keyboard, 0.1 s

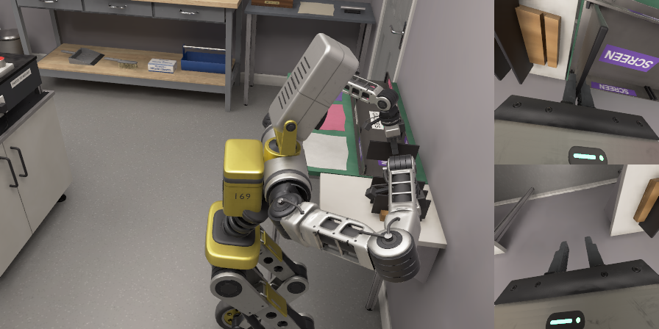R 472 825 882, 34 94 -2, 6 0 100, 32. L 570 882 1355, 34 94 -4, 13 0 99, 6. Base. Camera 1002, 2 58 81, 100 -4 0

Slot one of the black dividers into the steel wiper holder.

L> f2 x6
